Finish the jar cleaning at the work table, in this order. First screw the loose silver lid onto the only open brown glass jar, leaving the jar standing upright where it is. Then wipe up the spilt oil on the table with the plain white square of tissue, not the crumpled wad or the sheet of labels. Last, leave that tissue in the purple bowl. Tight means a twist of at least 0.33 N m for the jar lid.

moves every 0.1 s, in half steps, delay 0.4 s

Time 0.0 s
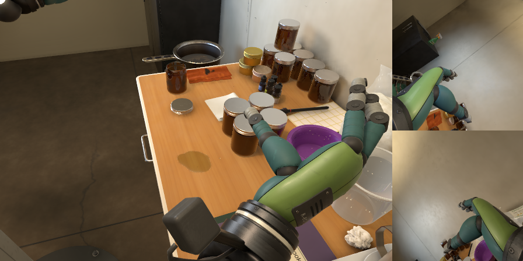C543 R531545311508491599591461489096t515488623i521606624m504606625r487607622l472604602e444552210 L429542443599484497498506400096t515512623i521394624m504394625r487393622l472396602e309553379

hold
L505504497505502504500
L511512493512506508500
L518522489523510515500
L527530485533514523500
L533534481540516527500
L534536479541518529500
L534538477541518529500
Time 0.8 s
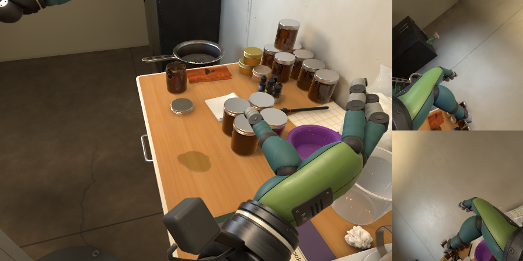C543 R531545311508491599591461489096t515488623i521606624m504606625r487607622l472604602e444552210 L431544442599489493495512401096t515512623i521394624m504394625r487393622l472396602e308551383

L534538477541518529500
L536538478543518530500
L536538478543518530500
L537540476541518529500
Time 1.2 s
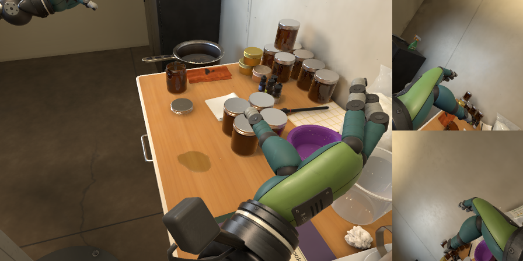C543 R531545311508491599591461489096t515488623i521606624m504606625r487607622l472604602e444552210 L438553437597513481477537410096t515512623i521394624m504394625r487393622l472396602e307544397

L537538476541518529500
L537540474541518531500
L540544471540516533500m500501500r500501500
L546550466537514536500t500497501i500502501r500502500l500501501
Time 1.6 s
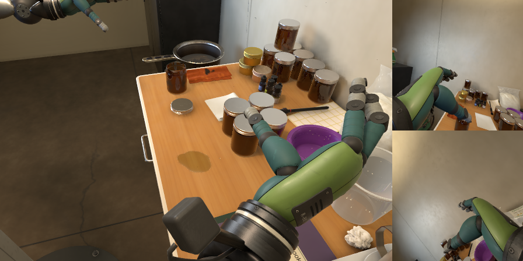C543 R531545311508491599591461489096t515488623i521606624m504606625r487607622l472604602e444552210 L445563431588542477455556431096t515512623i521394624m504394625r487393622l472396602e312540407

L554556462534514540500t500488503i500506502m500503501r500505500l500504502
L559564459531512541500t500496501i500504501m500505500l500503502
L561570458528508544500t500494501i500505501m500503500r500506500l500504502
L564572455526506546500t500487502i500509502m500505500
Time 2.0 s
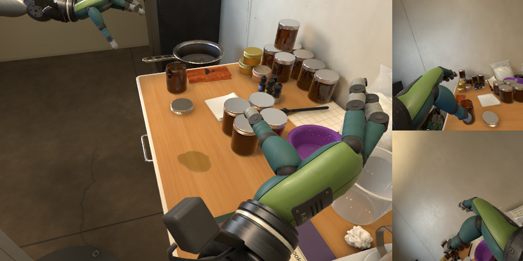C543 R531545311508491599591461489096t515488623i521606624m504606625r487607622l472604602e444552210 L453573425572568483433560456096t515512623i521394624m504394625r487394622l472396602e319542412

L564572455524504545500t500499500i500499499m500503500r500503500l500501500
L556562461522502538500t500501499i500495498m500504500r500502500l501500500
L540544471515502527500i500492497l500499500
L522524484508502515500i500494498m500502500l500502501
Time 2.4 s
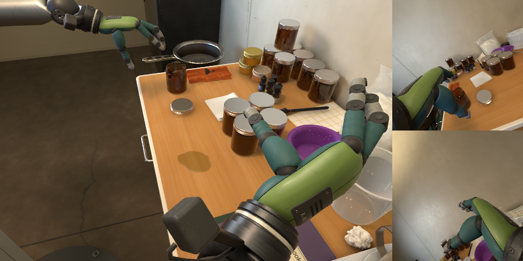C543 R531545311508491599591461489096t515488623i521606624m504606625r487607622l472604602e444552210 L466589417545589496413542475088t515504625i521404627m504398625r488400622l472400605e336554409

L508508494i500495498l500501501
L501502498501500502500i500494498l500502501
Lt500492501i500495499m500502500
Lt499500500i500494498m500501500l500499500
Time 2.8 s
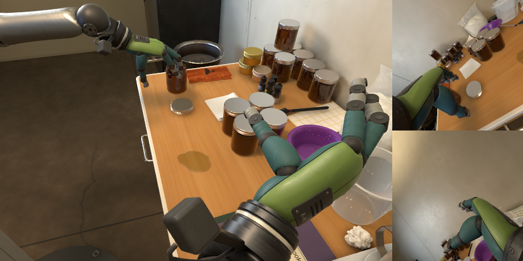C543 R531545311508491599591461489096t515488623i521606624m504606625r487607622l472604602e444552211 L476601410521598507404522481083t515502625i521405627m504403626r488403622l472400605e356562403

Lt500501500i501497499l500501500
L506506500498500501500t500504499m500499500l500501500
L517516499496500507500i500498499
L532528497493500517500
